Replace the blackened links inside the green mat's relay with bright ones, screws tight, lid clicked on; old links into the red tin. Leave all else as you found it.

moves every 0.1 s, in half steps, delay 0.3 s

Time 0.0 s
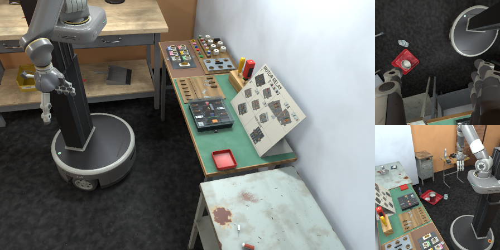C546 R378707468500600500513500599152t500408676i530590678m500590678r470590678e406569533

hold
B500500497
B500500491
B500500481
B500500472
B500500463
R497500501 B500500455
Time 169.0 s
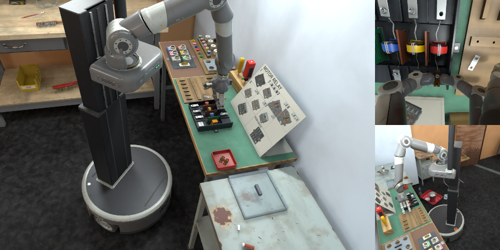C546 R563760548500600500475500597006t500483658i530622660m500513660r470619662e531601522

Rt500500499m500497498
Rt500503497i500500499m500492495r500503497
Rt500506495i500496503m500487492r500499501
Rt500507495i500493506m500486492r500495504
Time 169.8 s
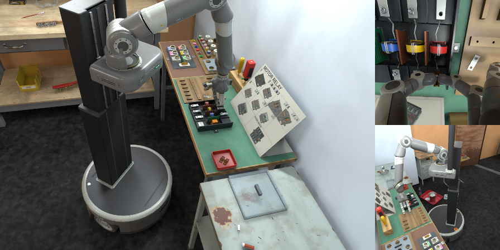C546 R563760549500600500475500597001t500486658i530614666m500510660r470616665e531601522

R500474500
R496458500
R474444493
R447440484
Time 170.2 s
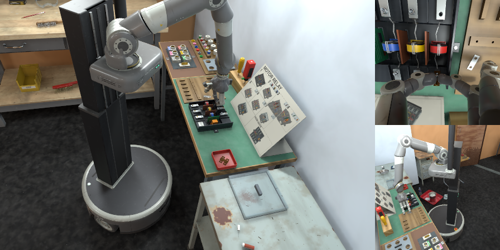C546 R563758548500600500475500597001t500486658i530605672m500510660r470605672e530598521

R415462476i500502498r500504498
R393494472
R401526474
R426548482
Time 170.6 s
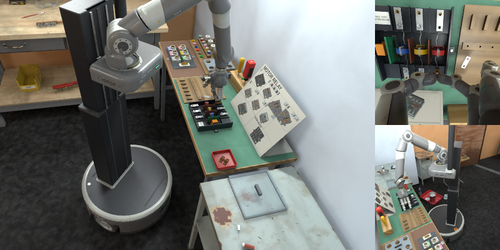C546 R555746546501600501476500597001t500486658i530606672m500510660r470604673e522586520

R458552490r500499501
R487540495
R498522499
Rm500487493r500501500
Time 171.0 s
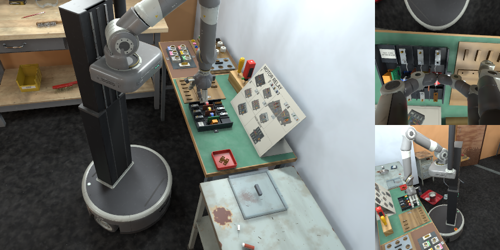C546 R536753542500600501475500597001t500486658i530602674m500510660r470608670e521588530

hold
hold
R500504500
R500508500
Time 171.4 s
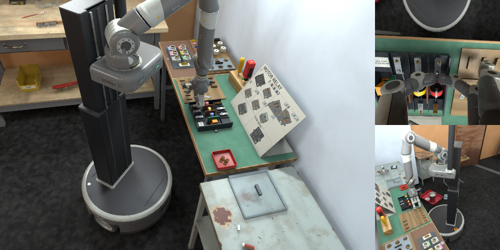C546 R535757541500600500476500597001t500486658i530602674m500510660r470607671e522590532

R500510500
R500508500
R500504500
hold
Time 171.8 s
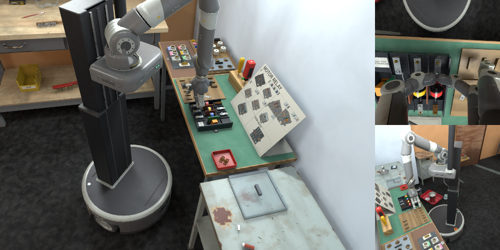C546 R535759541500600500475500597001t500486658i530602674m500510660r470607671e523592532

hold
Rt500504497i500503498m500493496
Rt500500499i500501500m500499500r500501500
Rt500498500m500501500
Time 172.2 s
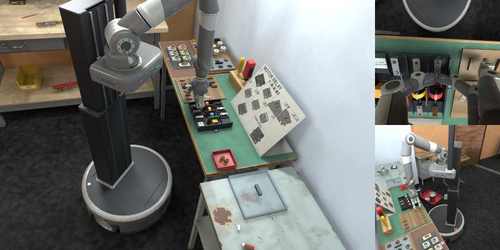C546 R535759541500600500475500597001t500486658i530602674m500510660r470607671e523592533

Rt500497500m500503500
Rt500495500m500505500r500501500
Ri500507496m500506500r500505497
Ri500513491r500511492
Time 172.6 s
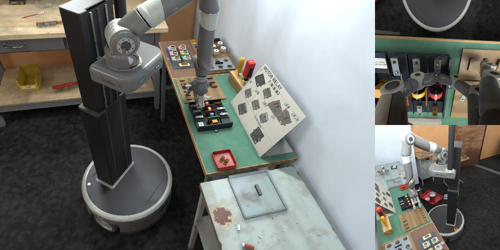C546 R535759541500600500475500597003t500485658i530602674m500511660r470607671e523592533

Rt500499500i500511492r500511492
Ri500510493r500506495
Ri500512491r500505496
R502484501i500510492r500506495
